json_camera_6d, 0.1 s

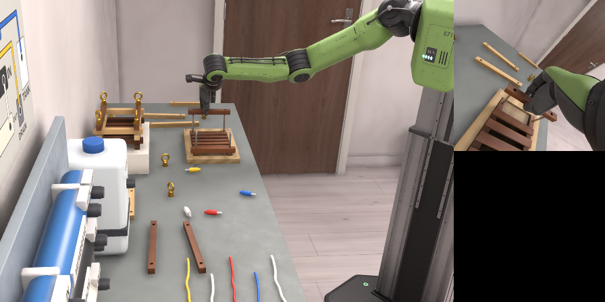R -75 -141 1847, -4 87 49, -13 -49 86, 12, tips 14 36 124, 22 63 127, 5 63 127, -10 40 66. Base. Camera 784, 5 -90 -43
{"arm": {"position": [-0.075, -0.141, 1.847], "rotation": [-0.990, 0.028, -0.137, -0.133, -0.490, 0.861], "gripper": 0.012, "thumb": [0.014, 0.036, 0.124], "index": [0.022, 0.063, 0.127], "middle": [0.005, 0.063, 0.127], "ring": [-0.010, 0.040, 0.066]}, "base": [0.000, 0.000, 0.000]}

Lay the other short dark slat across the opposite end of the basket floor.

{"arm": {"position": [-0.075, -0.122, 1.857], "rotation": [-0.990, 0.025, -0.138, -0.133, -0.481, 0.866], "gripper": 0.000, "thumb": [0.015, 0.043, 0.122], "index": [0.022, 0.059, 0.126], "middle": [0.005, 0.060, 0.125], "ring": [-0.010, 0.040, 0.066]}, "base": [0.000, 0.000, 0.000]}
